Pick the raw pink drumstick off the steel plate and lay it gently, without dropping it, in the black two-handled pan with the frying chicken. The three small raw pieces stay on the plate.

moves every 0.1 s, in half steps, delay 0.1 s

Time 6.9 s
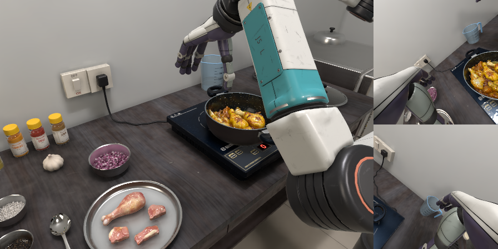C533 R556543482500600500436500577093t515490622i521603619m504605623r487605619l472601598e646527481 L510551381500600500564500423093t515510622i521397619m504395623r487394619l472398598e546556305

hold
L491506495t500496500i500503501m500504500r500504500l500502501
L476518488t500493500i500506502m500507500r500507500l500505503
R500500500 L456534478t500490500i500509503m500510500r500510500l500507504
L439548470t500494501i500502501m500502500r500505500l500504502
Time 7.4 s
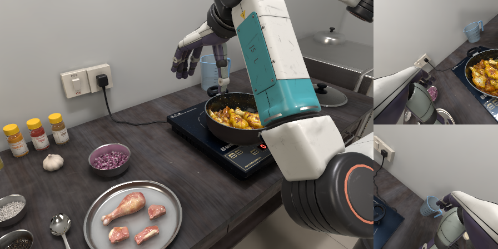C533 R555544482500600500436500577093t515490622i521603619m504605623r487605619l472601598e646527481 L506554379500600500564500423090t515505622i521401620m504400623r488400620l472402600e546560306

L430556462t501477500i500511502m500507500r500505500l500504502
R501498498 L426560461t500499500i500502501m500502500r500501500l500501500
L424560460t500497500i500503501r500502500l500502501
L424560460t499508499m500501500
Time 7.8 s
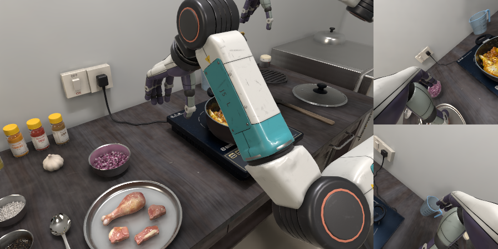C533 R555544482500600500436500577093t515490622i521603619m504605623r487605619l472601598e646527481 L490567372501600500563500423070t515492623i521408622m504406623r488405620l472406602e546572309

L427564462t500504499
L427568465r500501500
L432572466
L436576467
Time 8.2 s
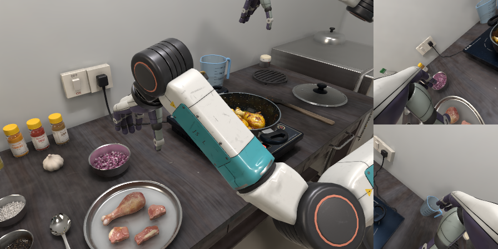C533 R555543482500600500436500577093t515490622i521603619m504605623r487605619l472601598e646527481 L474581363501600500563499423076t515498622i521408622m504407623r488406620l472407603e546577311

L445580472
L456584478
L470576486
L484558492
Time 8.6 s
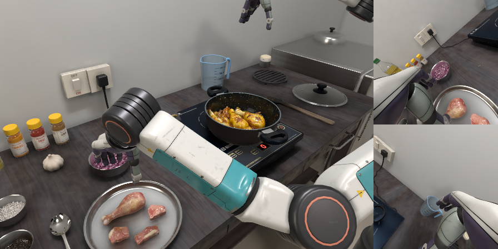C533 R555544482500600500436500577093t515490622i521603619m504605623r487605619l472601598e646527481 L462600358501600500563499423076t515498622i521408622m504407623r488406620l472407603e546581313

L493534496
L497512500
hold
L501498498
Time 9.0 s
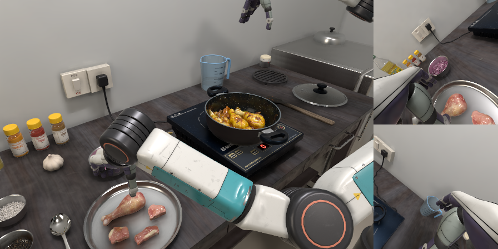C533 R555543482500600500436500577093t515490622i521603619m504605623r487605619l472601598e646527481 L461607357500600500563500423076t515498622i521408622m504407623r488406620l472407603e547584314

L501498498
hold
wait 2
L500496500
hold
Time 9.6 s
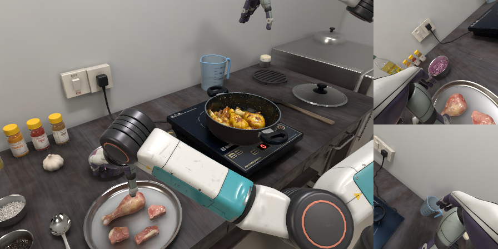C533 R555543482500600500436500577093t515490622i521603619m504605623r487605619l472601598e646527481 L461606357500600500563500423076t515498622i521408622m504407623r488406620l472407603e547584314

hold
L503502500
L507514498t500499500i500501500r500502500l501501500
L511528496t500494501i500503501m500502500
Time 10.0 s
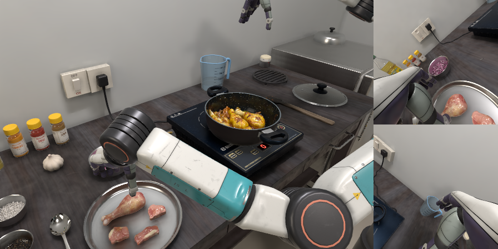C533 R555544482500600500436500577093t515490622i521603619m504605623r487605619l472601598e646527481 L461607357500600500564500423076t515498622i521408622m504407623r488406620l472407603e547584314

L514542496t500499500i500501500m500501500r500501500
L513552497t500499500m500502500r500501500l500501501
L509550502l500502501
L504540501
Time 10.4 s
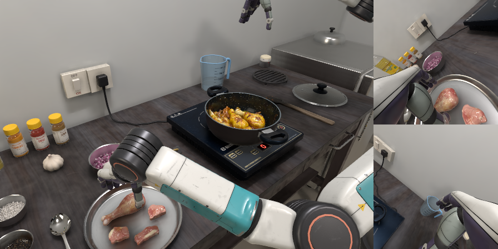C533 R555544482500600500436500577093t515490622i521603619m504605623r487605619l472601598e646527480 L464617356500600500563500423072t515496622i521409622m504408623r488408620l472408603e551590313

L503534500l500499500
L501526498
L503514497
hold
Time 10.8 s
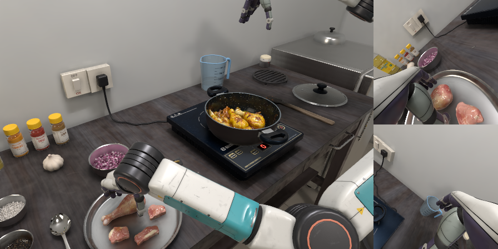C533 R555544482500600500436500577093t515490622i521603619m504605623r487605619l472601598e646527481 L464624356500600500563500423072t515495622i521409622m504409623r488409620l472408603e552593313

hold
L500498500t500499500i500502500m500502500r500501500l500501501
Lt500495500i500505501m500505500r500505500l500504502
Lt500492500i500508501m500508500r500508500l500507502
Lt500489500i500510500m500510500r500510500l500509503
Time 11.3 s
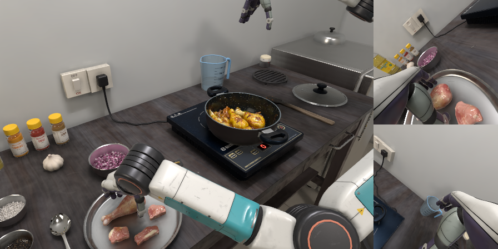C533 R555544482500600500436500577093t515490622i521603619m504605623r487605619l472601598e646527481 L464624356500600500563500423069t515494622i521411623m504411623r488410620l472409604e553594313

Lt500491500i500510500m500511500r500511500l500510502
Lt500494500i500508500m500511500r500511500l500507502
Lt500496500i500508500m500511500r500511500l500508501
Lt500495500m500505500r500505500l500508501
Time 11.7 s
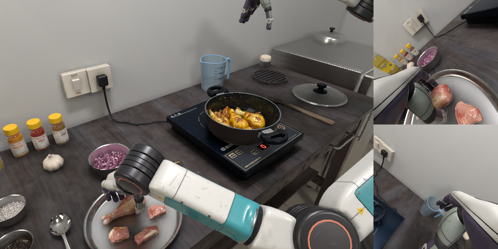C533 R555544482500600500436500577093t515490622i521603619m504605623r487605619l472601598e646527481 L464624356500600500563500423046t515484622i521422623m504424623r488423620l472421607e553594313

Lt500492500i500507500m500505500r500504500
Lt500490499
Lt500496499i500507499m500505499r500504500l500504500
Lt501487497i499513498m500508498r500507500l500507500
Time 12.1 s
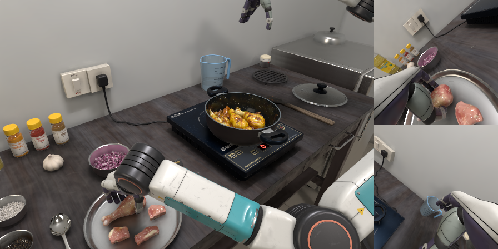C533 R555543482500600500436500577093t515490622i521603619m504605623r487605619l472601598e646527481 L464624356500600500563500423040t515482623i521426624m504428624r488430620l472428608e553593313

Lt502480494i499516497m500511497r500508500l500508500
Li499515498
hold
Lt501482496i500512498r500502500
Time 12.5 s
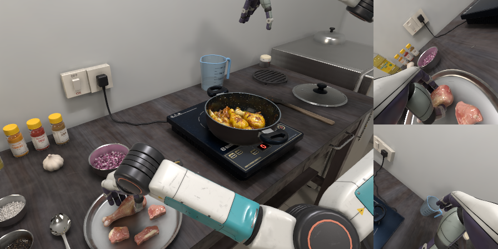C533 R555544482500600500436500577093t515490622i521603619m504605623r487605619l472601598e646527481 L464624356500600500563500423032t515479621i521432623m504432623r488437620l472436608e553593313

Lt501483496m501507498r500503500l501502500
Lt501485497i500511498
Lt501488498i500510499m500506499
L500498500m500506499l500501500
L500484500t501481495i499513497m500508498r500503499l500501500
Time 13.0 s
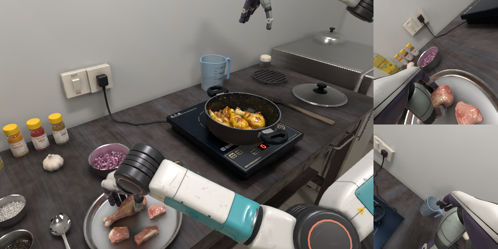C533 R555543482500600500436500577093t515490622i521603619m504605623r487605619l472601598e646527481 L464624356500600500563500423032t515480622i521433623m504433623r488439620l473439608e553593313

L501466498t501478494i499513497m500509497l500502500
L502444501i499513497
L506428505r500502500
L515412513
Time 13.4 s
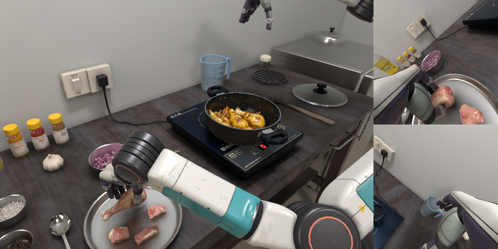C533 R555543482500600500436500577093t515490622i521603619m504605623r487605619l472601598e646527481 L464615356500600500564500423028t515478622i521435623m503435623r487441620l473441608e551591313

L525406521m501508498
L535408530
L540418536
L536438532t502479494i500513497r500502499l500501500
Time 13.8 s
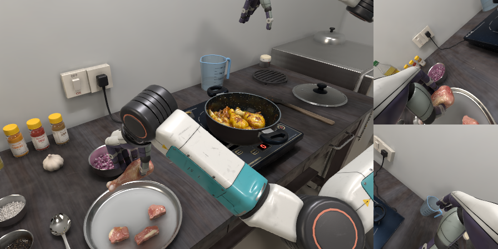C533 R555543482500600500436500577093t515490622i521603619m504605623r487605619l472601598e646527481 L470595362500600500564500423028t515478622i521435623m504436624r487441620l473441608e549584311

L528458523
L517480511
Lt501480495i499511497r500502500
L500498500t501481495
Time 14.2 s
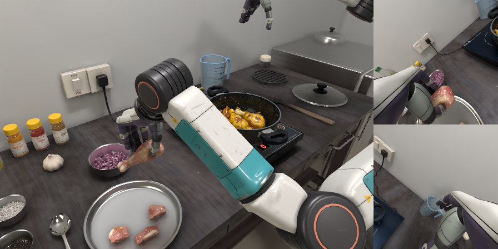C533 R555544482500600500436500577093t515490622i521603619m504605623r487605619l472601598e646527481 L475588366500600500564500423027t515478622i522436623m504436624r487442619l473442608e548581310

Lt501482496i499510498
Lt501483496l500501500
hold
Lt501484496i500509498
